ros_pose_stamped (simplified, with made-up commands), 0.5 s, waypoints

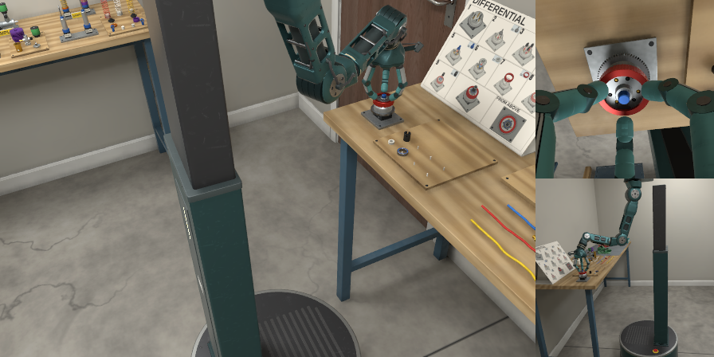R 452 224 78, -1 0 -100, -56 -83 1, 38, tips 0 -27 152, 24 14 152, -24 14 152. Base. Camera -255 -895 830, 23 75 -63, 94 -35 -6
pose: {position: {x: 0.4520, y: 0.2236, z: 0.0780}, orientation: {x: 0.957, y: -0.291, z: -0.006, w: 0.002}}
gripper: {position: 0.0381}
thumb: {thumb_x: 0.0000, thumb_y: -0.0271, thumb_z: 0.1522}
index: {index_x: 0.0238, index_y: 0.0137, index_z: 0.1523}
middle: {middle_x: -0.0238, middle_y: 0.0138, middle_z: 0.1524}
base: {forward: 0.0000, left: 0.0000, turn_left: 0.000}

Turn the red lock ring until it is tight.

pose: {position: {x: 0.4539, y: 0.2241, z: 0.0724}, orientation: {x: 0.987, y: 0.161, z: 0.001, w: 0.000}}
gripper: {position: 0.0380}
thumb: {thumb_x: 0.0000, thumb_y: -0.0275, thumb_z: 0.1521}
index: {index_x: 0.0235, index_y: 0.0138, index_z: 0.1525}
middle: {middle_x: -0.0237, middle_y: 0.0139, middle_z: 0.1524}
base: {forward: -0.0001, left: 0.0000, turn_left: 0.000}
